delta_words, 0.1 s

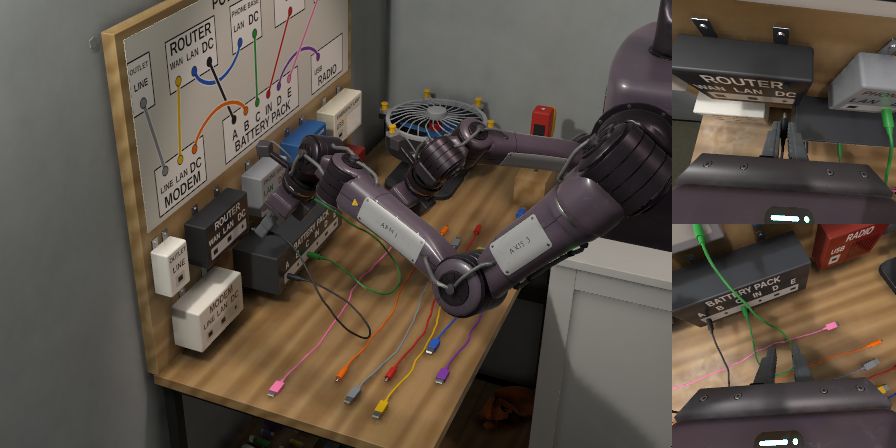R 97 939 1625, -42 82 38, 67 0 74, 21. L -138 888 1508, -52 82 24, 42 0 91, 10. Base. Camera 1085, 0 50 86, 100 1 0

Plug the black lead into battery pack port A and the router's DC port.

R right 0 tipaway 0 L left 5 up 2 away 1 tipaway 0 close 10 B500500500
